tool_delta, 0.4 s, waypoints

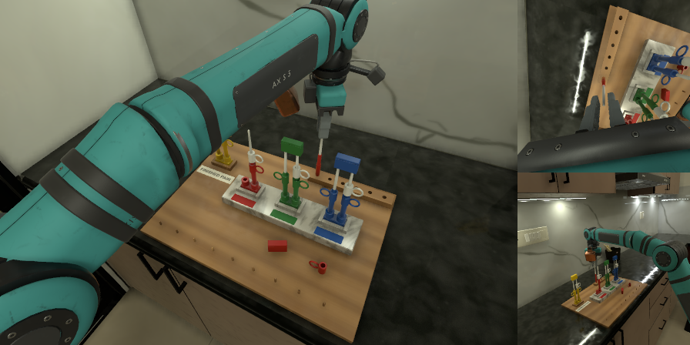R 115 412 515, 0 100 0, 0 0 -100, 16. Camera 587, -4 72 69, 100 6 0

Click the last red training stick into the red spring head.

R500500518
